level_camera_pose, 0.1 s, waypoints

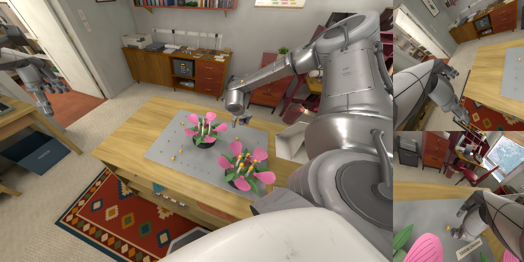R 241 538 553, -7 100 5, 90 4 43, 20, tips 15 26 134, 17 76 136, 7 47 80, -11 44 71. L -397 211 322, 0 100 0, 42 0 -91, 104, tips 9 10 133, 25 -112 135, 6 -113 135, -11 -113 131. Base. Head -25 47. Camera 695, 0 73 68, 100 0 0
R560634388493600505590504543020t500500500i500500500m500500500r500500500 L401553331500600500542500409104t500500500i500500500m500500500r500500500 B500500500 E500500

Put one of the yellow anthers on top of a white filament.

R566655388499600501594500535019 E496500
